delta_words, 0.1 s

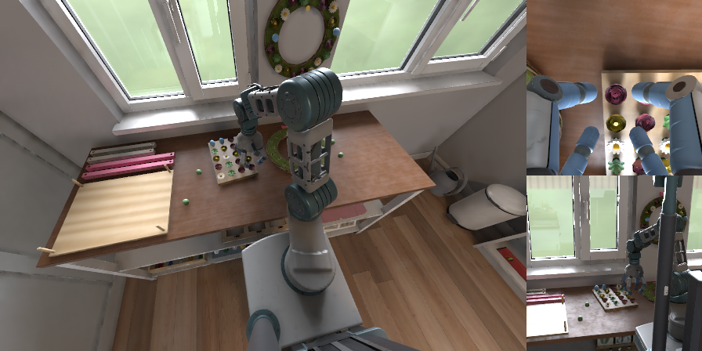R -54 611 516, 0 100 0, -90 0 44, 62, tips 0 -40 157, 41 0 157, 0 41 157, -40 0 158. Base. Camera 1490, 0 82 57, 100 0 0

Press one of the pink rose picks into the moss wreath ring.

R left 1 down 13 near 3 tipaway 0 open 1t500500500i500500500m500500500r500500499 B500500500
